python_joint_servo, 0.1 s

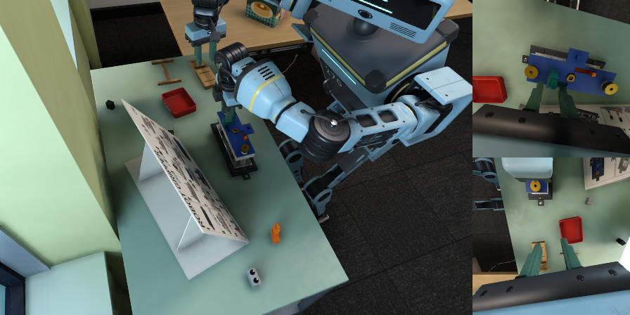R joints 139 42 -87 97 -76 102 140, 519 -217 223, 0 0 -100, 99 12 0, 37. L joints 125 1 -84 77 92 -97 -111, 513 -58 129, -1 -1 -100, 12 99 -1, 29. Torso joints 328. Base. Camera 857 549 874, -32 -49 -81, -89 44 9
right.servo_j([2.427, 0.733, -1.521, 1.700, -1.320, 1.782, 2.451])
right.gripper.move(0.037)
left.servo_j([2.183, 0.026, -1.460, 1.341, 1.602, -1.687, -1.942])
left.gripper.move(0.029)
torso.move(0.328)
base.move(0.000, 0.000, 0.000)

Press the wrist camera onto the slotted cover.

right.servo_j([2.427, 0.732, -1.521, 1.699, -1.320, 1.782, 2.450])
left.servo_j([2.226, 0.024, -1.419, 1.320, 1.632, -1.737, -1.944])
left.gripper.move(0.040)
